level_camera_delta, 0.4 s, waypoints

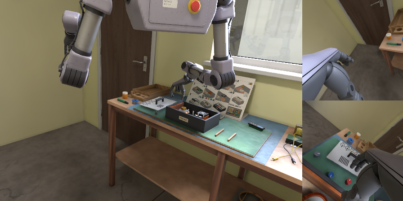R 198 417 1322, 0 100 0, -77 0 64, 62, tips 15 8 124, 24 85 125, 5 85 125, -11 40 66, -27 38 59. L -387 182 1131, 0 100 0, 33 0 -94, 96, tips 15 12 123, 26 -105 124, 5 -106 125, -16 -106 122, -40 -102 103. Base. Camera 536, 2 32 95, 100 -7 0

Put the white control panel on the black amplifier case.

R395508610500493500501t500500500i500500500m500500500r500500500l500500500 L500500500500500500500t500500500i500500500m500500500 B500500500
